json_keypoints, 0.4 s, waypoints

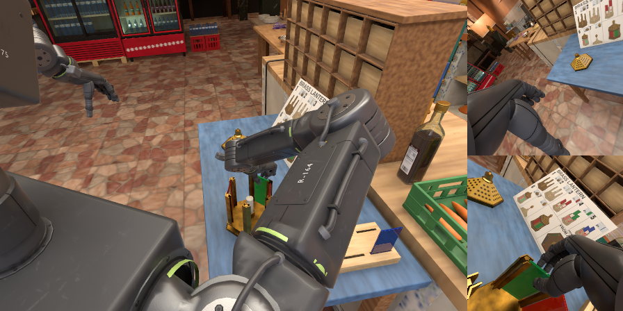R 574 -91 144, 11 -2 -99, 93 -35 11, 15, tips 12 25 104, 20 53 105, 5 52 105, -8 34 51, -18 33 46. L 478 338 386, 0 0 -100, -100 0 0, 81, tips 13 10 103, 18 -89 104, 3 -90 105, -11 -90 102, -24 -88 86. Base. Camera 0 -252 683, 73 32 -60, 36 -93 -6
{"right": {"points": [560.6, -88.8, 263.3, 557.7, -85.3, 142.1, 590.3, -97.6, 146.1], "thumb": [12.1, 25.1, 104.4], "index": [19.9, 53.0, 105.3], "middle": [4.9, 52.4, 104.9], "ring": [-8.0, 34.0, 51.0], "little": [-18.2, 33.1, 46.1]}, "left": {"points": [477.8, 338.5, 506.1, 427.2, 338.2, 386.2, 527.8, 338.3, 386.0], "thumb": [12.6, 10.3, 103.3], "index": [17.7, -89.0, 104.3], "middle": [3.3, -89.5, 105.2], "ring": [-10.6, -90.1, 102.1], "little": [-23.7, -87.9, 85.7]}, "base": [0.0, 0.0, 0.000]}

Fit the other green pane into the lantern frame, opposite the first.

{"right": {"points": [537.8, -123.4, 298.8, 530.1, -119.3, 176.9, 574.4, -129.6, 182.4], "thumb": [12.1, 20.1, 104.4], "index": [19.9, 58.5, 105.3], "middle": [4.9, 58.8, 104.8], "ring": [-7.9, 33.8, 54.3], "little": [-17.4, 33.4, 48.3]}, "left": {"points": [477.8, 338.8, 506.0, 427.3, 338.7, 386.1, 527.9, 338.8, 386.0]}, "base": [0.1, -0.2, 0.000]}
